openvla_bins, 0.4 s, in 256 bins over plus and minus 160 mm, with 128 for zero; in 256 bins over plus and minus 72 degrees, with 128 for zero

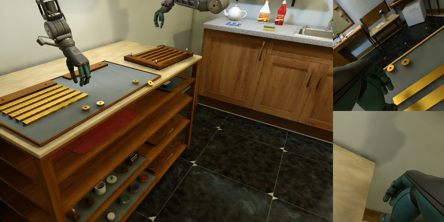R -53 -618 1710, -5 87 50, -67 -40 62, 26, tips 15 27 124, 24 67 125, 6 67 125, -10 40 66. L -362 -122 978, -4 87 49, -86 -28 43, 27, tips 15 -26 125, 24 -68 125, 6 -68 125, -10 -40 66. Base. Camera 1295, 5 -87 -50

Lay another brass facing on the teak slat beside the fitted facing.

128 128 128 128 128 128 69 128 128 128 128 128 128 128 128 128 128 128 128 101 164 70 128 127 127 72 128 128 128 128 128 128 128 128 128 128 128 128 128 128 128
